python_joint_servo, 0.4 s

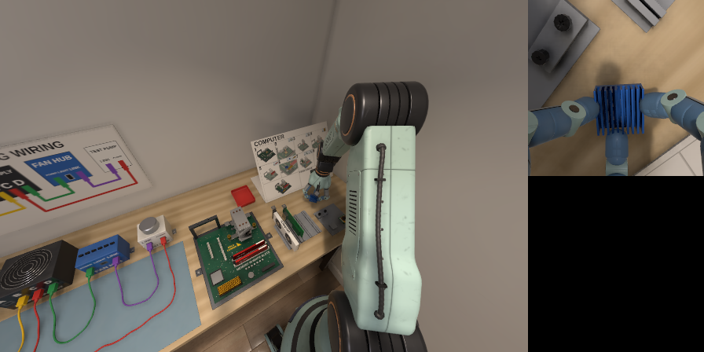R joints 35 33 105 6 37 -50, 390 -283 53, 0 0 -100, 98 18 0, 28, tips 0 -23 145, 25 15 146, -12 8 142. Torso joints 292. Base. Camera 44 171 697, 63 -33 -70, -47 -88 0
arm.servo_j([0.607, 0.570, 1.835, 0.106, 0.643, -0.868])
arm.gripper.move(0.028)
arm.move_thumb(0.000, -0.023, 0.145)
arm.move_index(0.025, 0.015, 0.146)
arm.move_middle(-0.012, 0.008, 0.142)
torso.move(0.292)
base.move(0.000, 0.000, 0.000)

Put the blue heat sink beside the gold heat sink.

arm.servo_j([0.490, 0.375, 2.012, 0.082, 0.654, -0.588])
arm.gripper.move(0.013)
arm.move_thumb(0.001, -0.005, 0.136)
arm.move_index(0.002, -0.008, 0.130)
arm.move_middle(-0.003, 0.007, 0.138)
